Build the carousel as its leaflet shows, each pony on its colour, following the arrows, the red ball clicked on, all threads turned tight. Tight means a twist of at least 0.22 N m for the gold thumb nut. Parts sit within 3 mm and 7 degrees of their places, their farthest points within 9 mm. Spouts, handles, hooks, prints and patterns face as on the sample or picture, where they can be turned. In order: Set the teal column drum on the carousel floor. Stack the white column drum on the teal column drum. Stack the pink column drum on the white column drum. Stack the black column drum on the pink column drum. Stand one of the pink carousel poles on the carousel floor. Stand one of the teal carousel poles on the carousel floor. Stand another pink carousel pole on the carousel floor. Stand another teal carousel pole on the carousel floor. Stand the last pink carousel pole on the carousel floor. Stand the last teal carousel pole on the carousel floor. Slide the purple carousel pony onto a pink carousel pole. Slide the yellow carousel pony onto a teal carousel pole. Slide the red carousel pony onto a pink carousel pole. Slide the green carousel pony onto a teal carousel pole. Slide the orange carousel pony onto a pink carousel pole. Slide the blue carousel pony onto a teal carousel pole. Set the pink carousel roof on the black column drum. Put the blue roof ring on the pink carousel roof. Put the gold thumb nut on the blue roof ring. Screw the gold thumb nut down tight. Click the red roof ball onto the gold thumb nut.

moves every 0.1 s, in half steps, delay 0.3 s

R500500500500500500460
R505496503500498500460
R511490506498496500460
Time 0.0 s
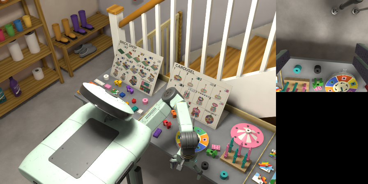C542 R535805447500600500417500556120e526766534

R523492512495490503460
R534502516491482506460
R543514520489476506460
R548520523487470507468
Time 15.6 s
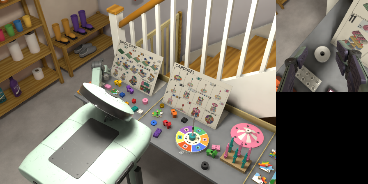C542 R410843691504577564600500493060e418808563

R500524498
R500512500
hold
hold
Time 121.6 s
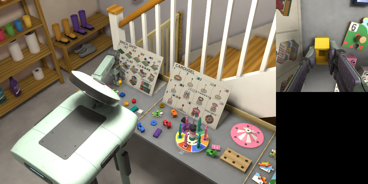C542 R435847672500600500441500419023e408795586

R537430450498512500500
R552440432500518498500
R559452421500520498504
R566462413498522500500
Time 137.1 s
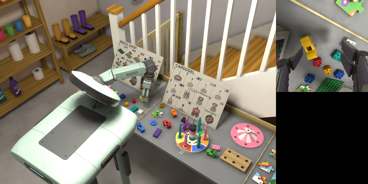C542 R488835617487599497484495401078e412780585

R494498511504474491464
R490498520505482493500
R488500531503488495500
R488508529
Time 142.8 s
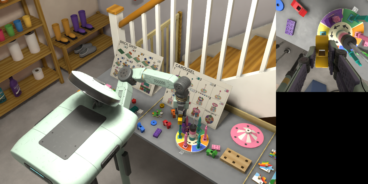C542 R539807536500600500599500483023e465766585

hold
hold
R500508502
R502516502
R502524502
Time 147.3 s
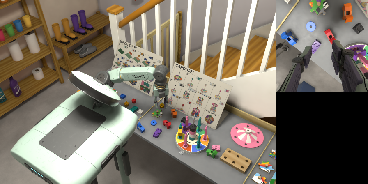C542 R508809570500600500599500512042e420774586

R423524585502482502500e427504464
R425522583500482500500
R425522585500482500500
R423524585502482502500e454496464
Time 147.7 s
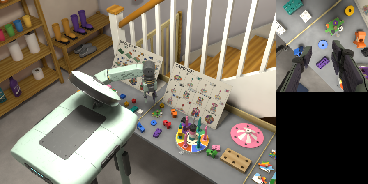C542 R492814588500600500597500525042e403776579

R425522583502482502500e462486465
R423522585502480502500
R425524585500482500500
R424526587502482500500
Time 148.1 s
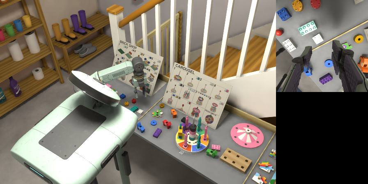C542 R476819606500600500593500538042e393777572

R427524582502482500500
R425526583502480500500
R429532582502482502500
R434538577502484502500
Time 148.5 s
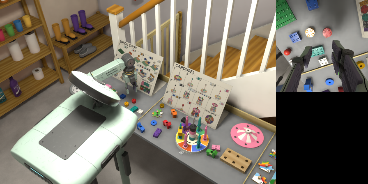C542 R460824623500600500587500550042e389781570

R442540567502488502500
R461536547
R480530524500498500500
R496516509
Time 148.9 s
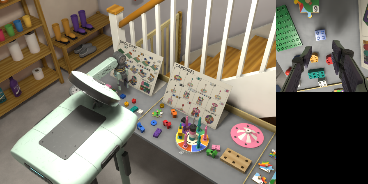C542 R445831640500600500580500560042e388785571

hold
hold
hold
R502500500
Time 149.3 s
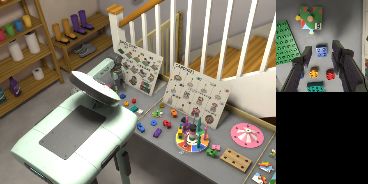C542 R441836645500600499579500562042e389787572

hold
R502500500
hold
hold
hold
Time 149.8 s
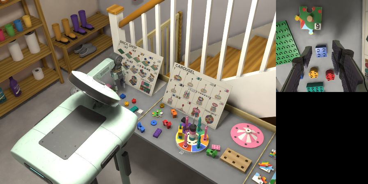C542 R441836645500600500579500562042e389787572

B500499500
B499497500
B498493500
B498488500
B497484500
R502500500 B497481500
B496478500
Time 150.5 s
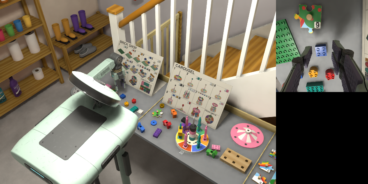C542 R442836643500600500579500562042e391787570

B495474500
B494470500
B493467500
B493465500
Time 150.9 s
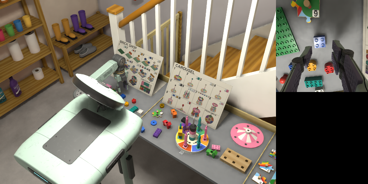C542 R449836637500600500579500562042e397787564

B493463500
B492460500
B492458500
B491456500
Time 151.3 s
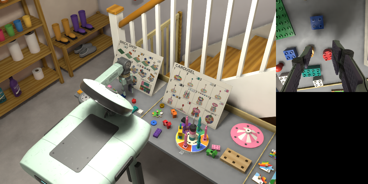C542 R458836627500600500579500562042e408787553

B491456500
B491454500
B491454500
B491454500
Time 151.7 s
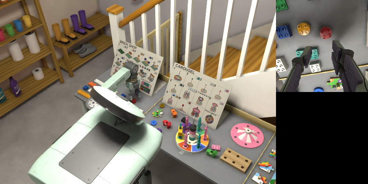C542 R473836613500600500579500562042e420787540

B491454499
B491453499
B491454500
B492456500
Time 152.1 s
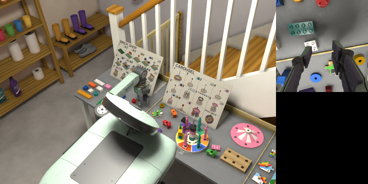C542 R485836601500600500579500562042e434787526

B492458500
B492460500
B492461500
B493463500
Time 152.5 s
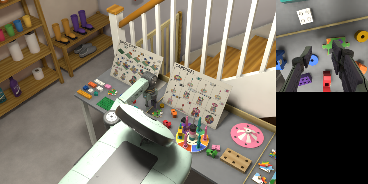C542 R499836587500600500579500561042e448787513

B494466500
B494469500
B494473500
B495476500
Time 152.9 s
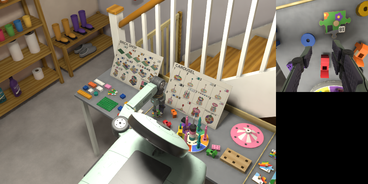C542 R510836575500600500579500561042e459787502

B496479500
B497483500
B498487500
B498491500
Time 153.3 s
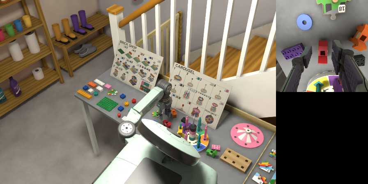C542 R519836567500600500579500562042e467787494

B499495500
hold
hold
hold
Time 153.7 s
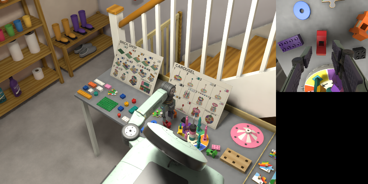C542 R522836564500600500579500561042e470787491

hold
hold
R496510503500502500500
R493522506500504500500
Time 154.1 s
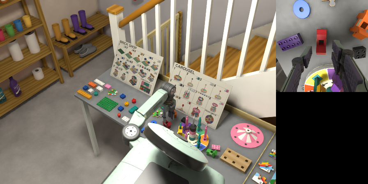C542 R522836564500600500579500562042e470787491

R493540506
R496548503500502500492
R498544500
R498528500
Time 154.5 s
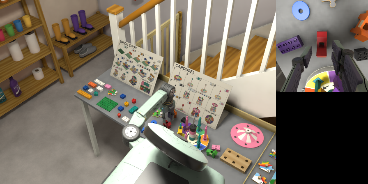C542 R521841565500600500580500560042e469790492

R500512500
R500504500
hold
R500500500500500500482
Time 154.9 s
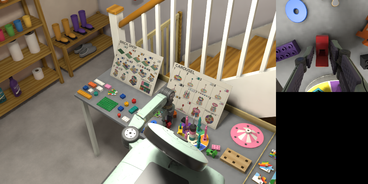C542 R521847565500600500580500560034e468793492

hold
hold
hold
hold
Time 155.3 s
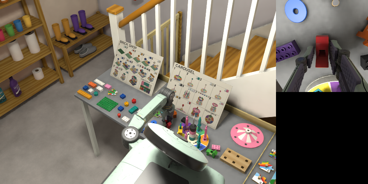C542 R521847565500600500580500560026e468793492

hold
hold
hold
hold
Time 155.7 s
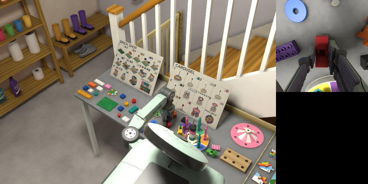C542 R521847565500600500580500560024e468793492

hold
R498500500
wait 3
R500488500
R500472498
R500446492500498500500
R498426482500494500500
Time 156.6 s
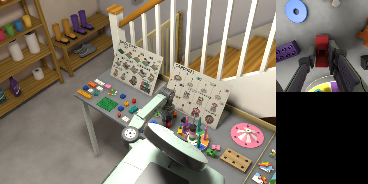C542 R521847565500600500580500560023e468792492

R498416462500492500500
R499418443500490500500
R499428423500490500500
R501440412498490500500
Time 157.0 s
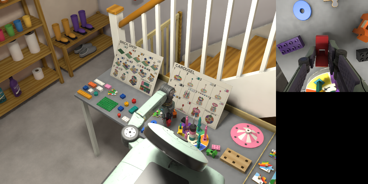C542 R520833561500600500578500562024e467785489

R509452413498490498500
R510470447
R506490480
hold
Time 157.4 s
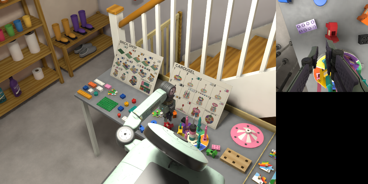C542 R520821546500600501574500567016e461777479

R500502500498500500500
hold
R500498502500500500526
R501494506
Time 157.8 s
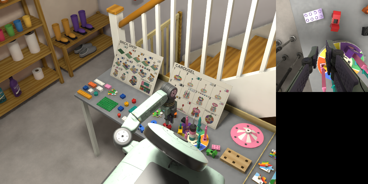C542 R522818541500600500573500569016e460777478

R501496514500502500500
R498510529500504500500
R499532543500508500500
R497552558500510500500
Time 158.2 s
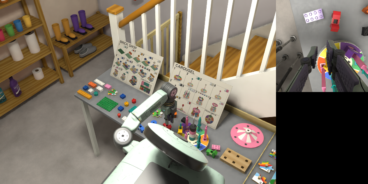C542 R522817542500600500573500568026e461776478

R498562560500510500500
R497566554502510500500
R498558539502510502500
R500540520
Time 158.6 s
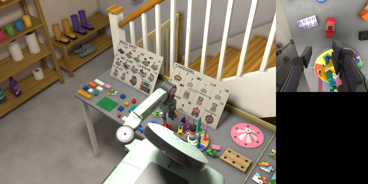C542 R521825552500600499577500564042e465781485

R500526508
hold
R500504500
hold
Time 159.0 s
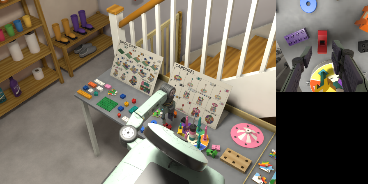C542 R521835559500600500580500560042e466786488

hold
R500510500
R498522500500502498500
R498540500
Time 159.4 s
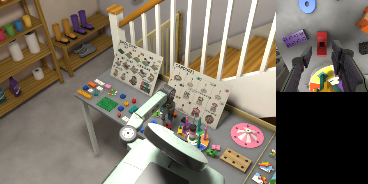C542 R521836559500600500580500560042e466786488

R498548502500500500492
R500542502500500500500
R500528500
R500514498
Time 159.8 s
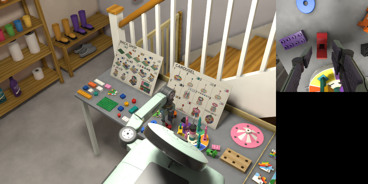C542 R521842559500600500580500559042e465790488

R500504500
hold
R500498500500500500482
hold
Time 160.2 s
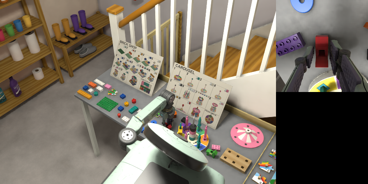C542 R521847559500600500580500559034e465792488

R500500500
hold
hold
hold
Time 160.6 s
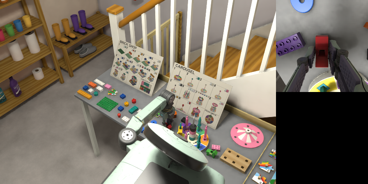C542 R521847559500600500580500559024e465792488

hold
hold
hold
hold
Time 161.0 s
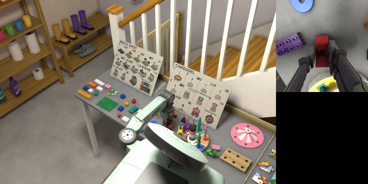C542 R521847559500600500580500559023e465792488

R500486500
R500468498
R500438490500496500500
R499416476500492500500
R499406453500490500500
R500416431500490500500e478460460
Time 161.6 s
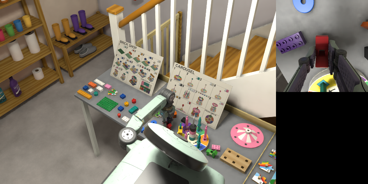C542 R521841558500600500580500560023e465788487

R503426412498488500500e472466453
R509436404498488500500
R528440405498488500500
R548442415498488498500
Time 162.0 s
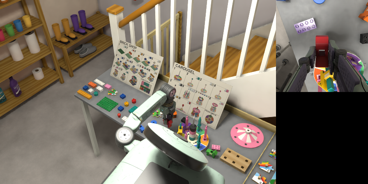C542 R521823545500600501575499566023e461779479

R567442429498488498500
R582446441498488498500e533468520
R584460452498490500500e537488540
R576478462498492500500e537492540
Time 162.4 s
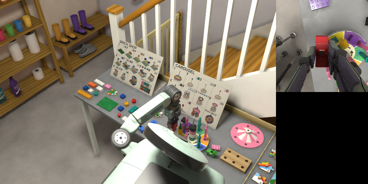C542 R530811527501600501569499572023e460771473

R551500478498494498500
R526514489
R507514496
hold
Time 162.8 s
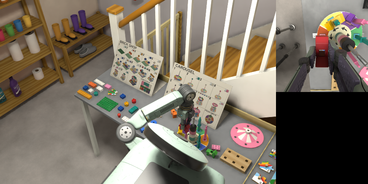C542 R544805519500600500564500576023e467768480

R500500500
hold
R500502500
R500508502
R498516502498500500500
R498524502
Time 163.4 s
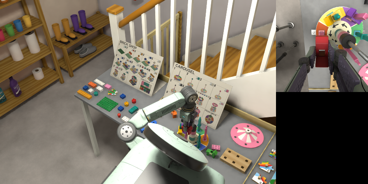C542 R545807519501600500564499577023e467768480

R500526500
R500528500
R500528500
R500530500
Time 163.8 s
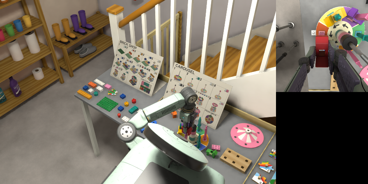C542 R545812519501600499564500577023e466770480

R500530500
R500538498
R500550500
R498562500
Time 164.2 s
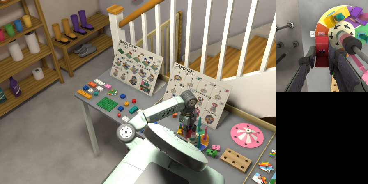C542 R545817519501600499564500577023e465773481

R500570500
R500564498
R500554500e493530506
R500538500
